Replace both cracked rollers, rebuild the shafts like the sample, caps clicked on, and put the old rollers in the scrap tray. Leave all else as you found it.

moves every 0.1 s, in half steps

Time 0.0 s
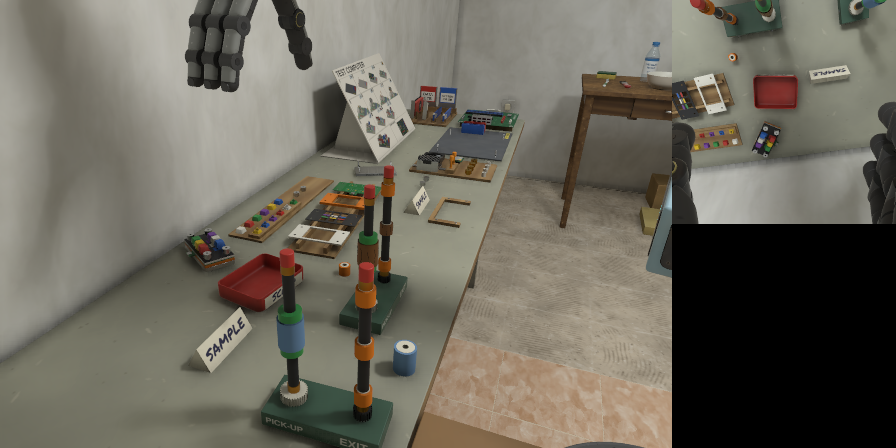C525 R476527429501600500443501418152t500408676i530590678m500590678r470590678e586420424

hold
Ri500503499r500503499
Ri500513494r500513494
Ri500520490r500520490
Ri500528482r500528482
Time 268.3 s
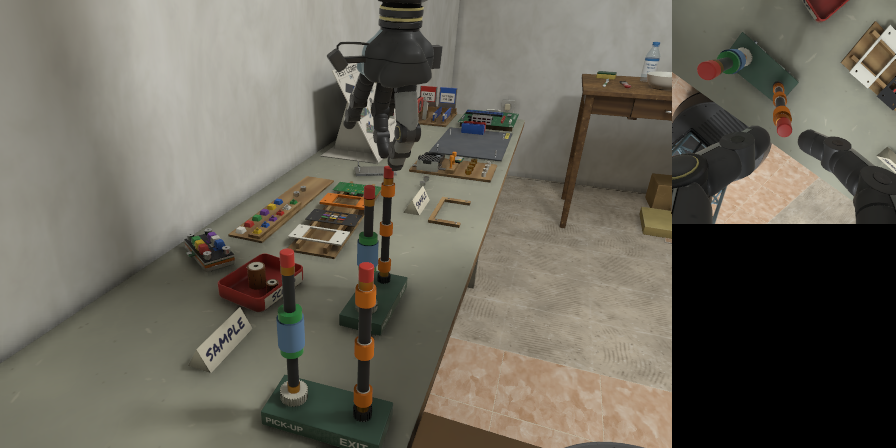C525 R523560436498600506473494596024t500475676i530620661m500523678r470623658e555380416

R500478500t500494500i500505496m500506500r500501499
R504458499t500491500m500509500r500501499
R513438496t500489500m500511500
R525424494t500488500m500512500
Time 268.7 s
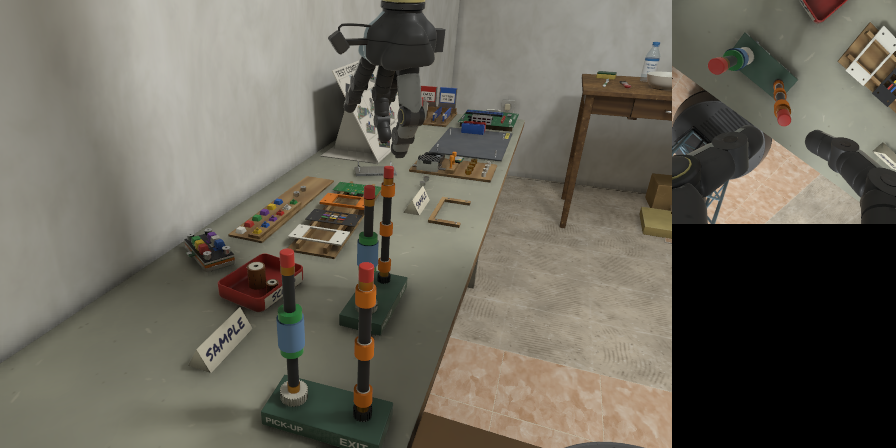C525 R524552436498600506473493596040t500467676i530625657m500531678r470624657e561374414

R542420488t500490500m500509500
R552426484
R555436481
R548450485
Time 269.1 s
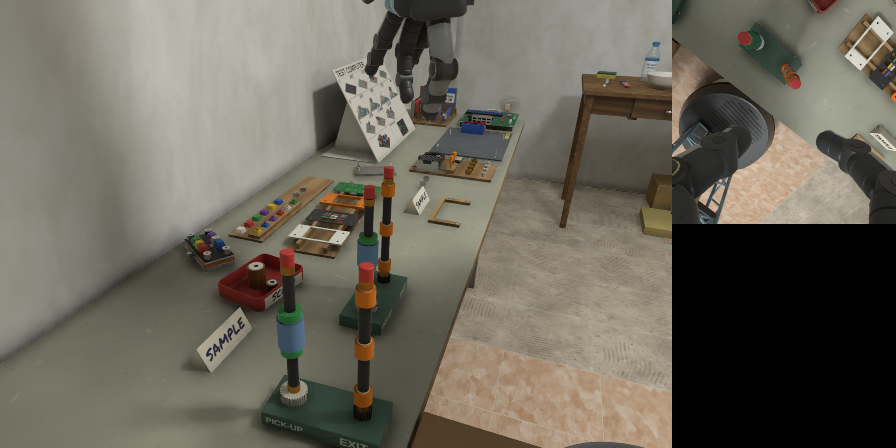C525 R533537433497600506473493596058t500458676i530625657m500540678r470624657e576361409

R534466491m500501500
R520482494
R507494498
hold
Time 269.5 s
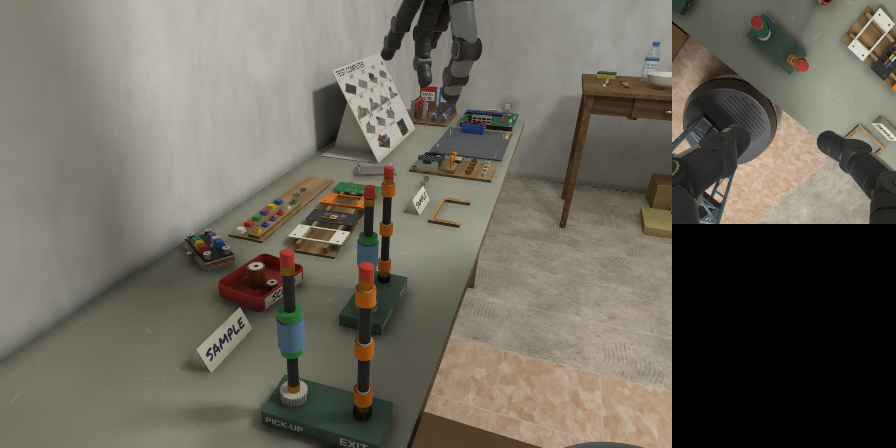C525 R538532432498600506473493596059t500458676i530625657m500540678r470624657e583357407

hold
hold
hold
hold
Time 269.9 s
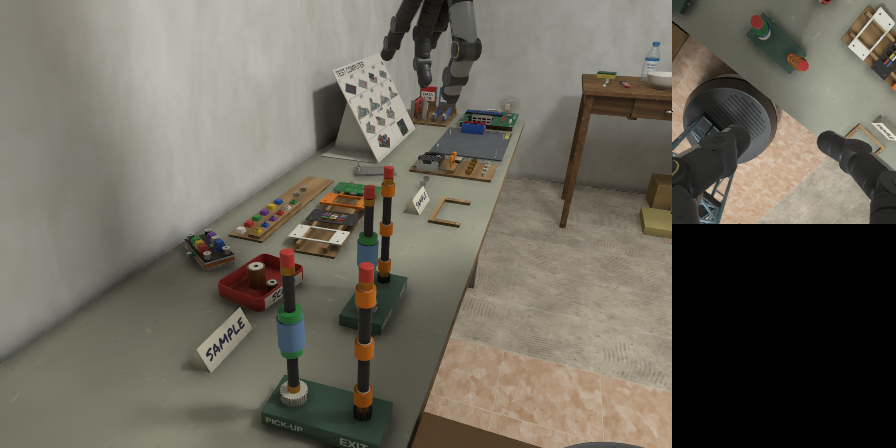C525 R538533432498600506473494596059t500458676i530625657m500540678r470624657e582357407

hold
hold
hold
hold
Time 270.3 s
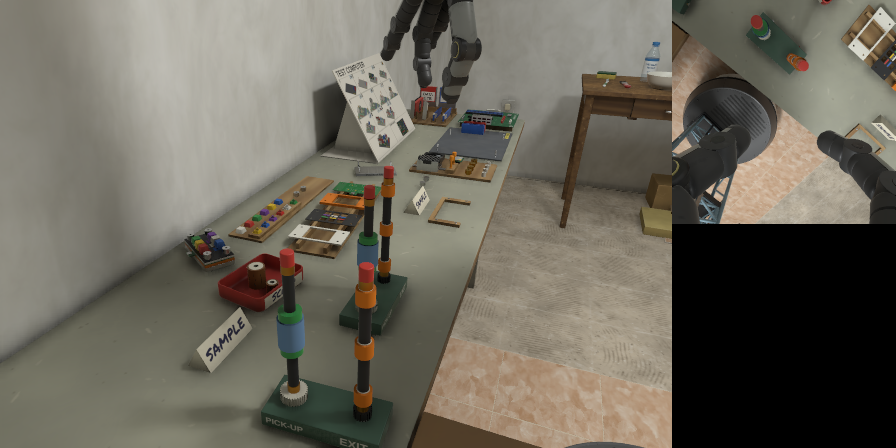C525 R538533432498600506473494596059t500458676i530625657m500540678r470624657e582357407

done
